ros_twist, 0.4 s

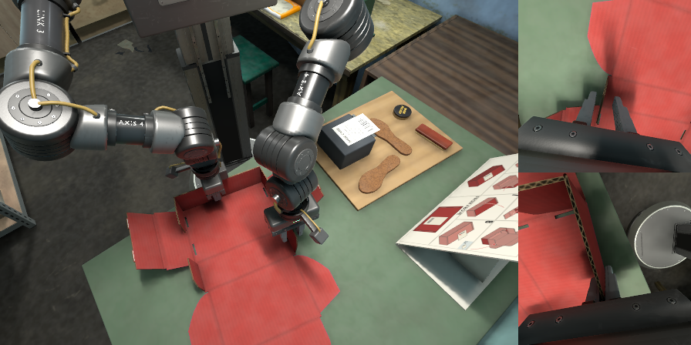R 426 -125 27, 6 0 -100, -100 -3 -6, 5. L 616 19 63, 9 0 -100, 4 -100 0, 30. Base. Camera 832 -104 727, -52 14 -84, 34 94 -5

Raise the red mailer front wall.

right_twist: {linear: {x: -0.001, y: 0.001, z: -0.008}, angular: {x: 0.00, y: 0.07, z: 0.00}}
right_gripper: {position: 0.007}
left_twist: {linear: {x: 0.008, y: 0.000, z: -0.016}, angular: {x: 0.00, y: 0.00, z: 0.00}}
left_gripper: {position: 0.030}
cmd_vel: {linear: {x: 0.000, y: 0.000}, angular: {z: 0.000}}
